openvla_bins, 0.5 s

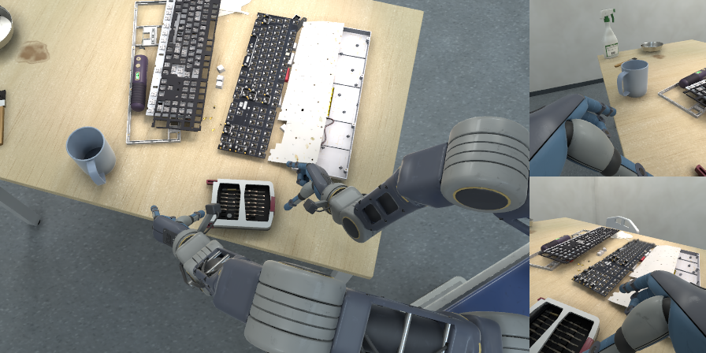R 53 18 1089, -71 23 67, 6 -92 38, 60, tips 13 -10 103, 13 89 104, 5 37 62, -9 34 55. L -183 74 1044, 7 -33 94, 99 10 -4, 60, tips 13 10 103, 13 -89 104, 5 -37 62, -8 -34 55. Camera 1120, 0 -38 -92

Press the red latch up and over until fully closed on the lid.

done
